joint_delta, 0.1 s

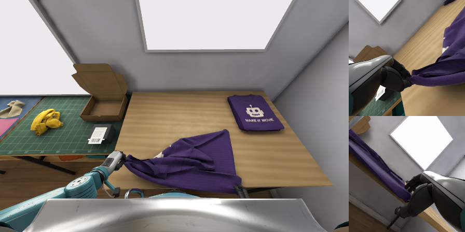R joints -10 49 -86 86 -89 -88 144, 159 -301 6, 65 -2 -76, 76 -3 65, 59, tips 15 10 124, 21 84 125, 4 84 125. L joints -15 61 -42 132 -24 -54 78, 286 251 100, 17 -1 -99, -98 7 -17, 0, tips 11 -43 123, 21 -55 125, 5 -57 125. Torso joints 398. Base. Head 0 52. Camera 115 0 688, 62 0 -79, 0 -100 0

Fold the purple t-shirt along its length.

R513448486405476439540495t500502500i500497500m500499500 L500498499497499502500500t510465480i499524487m500513493 T501 B500500500
